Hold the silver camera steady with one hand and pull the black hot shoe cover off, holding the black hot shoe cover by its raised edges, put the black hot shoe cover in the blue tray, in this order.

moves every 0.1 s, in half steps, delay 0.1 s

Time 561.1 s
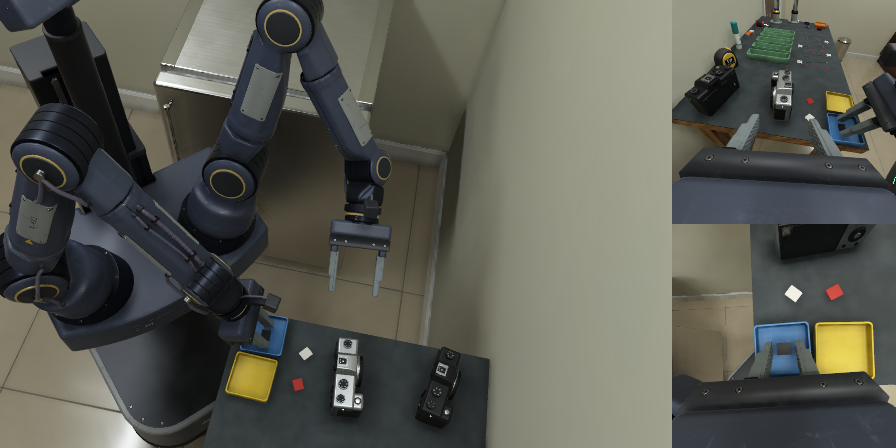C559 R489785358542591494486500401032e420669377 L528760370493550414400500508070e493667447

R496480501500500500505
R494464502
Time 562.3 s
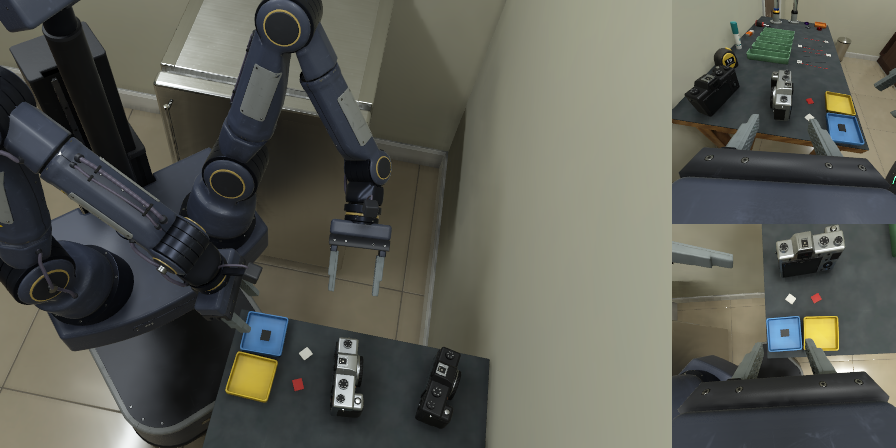C559 R481759359541591494486500401060e396664389 L528760370493550414400500508070e493667447

hold
hold
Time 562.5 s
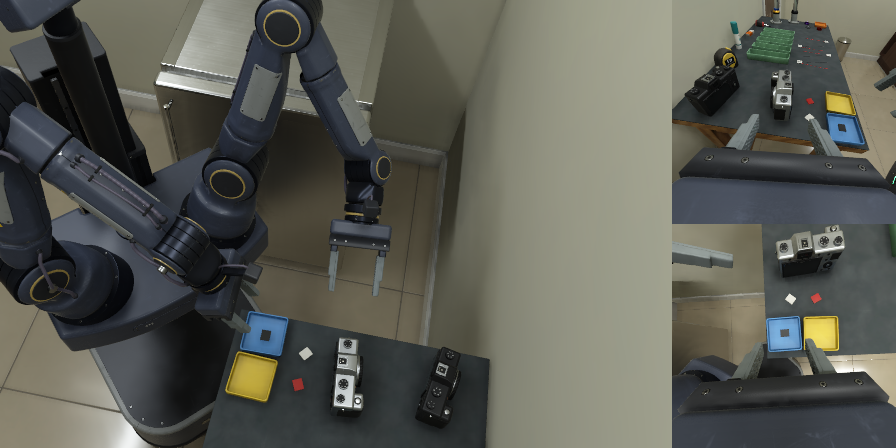C559 R481759359541591494486500401060e396664389 L528760370493550414400500508070e493667447

hold
hold
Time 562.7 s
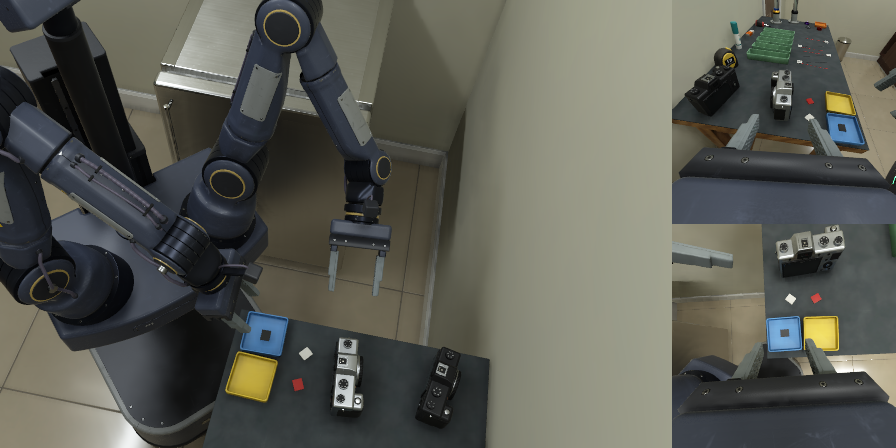C559 R481759359541591494486500401060e396664389 L528760370493550414400500508070e493667447

hold
hold
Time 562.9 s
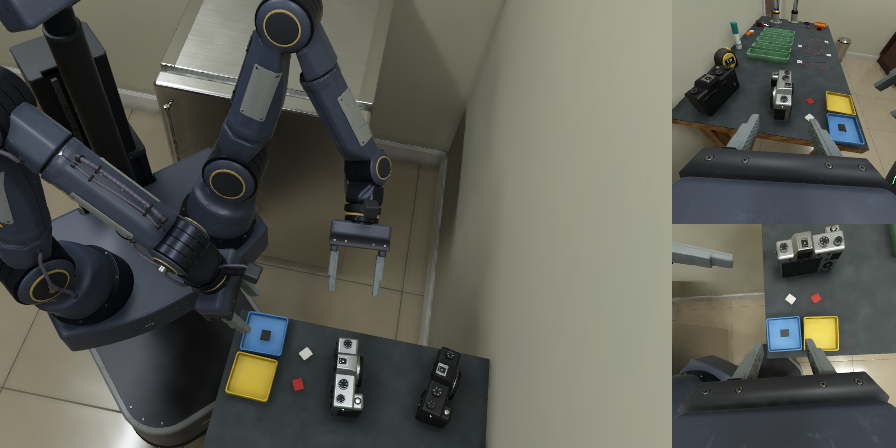C559 R481759359541591494486500401060e396664389 L528760370493550414400500508070e493667447

done
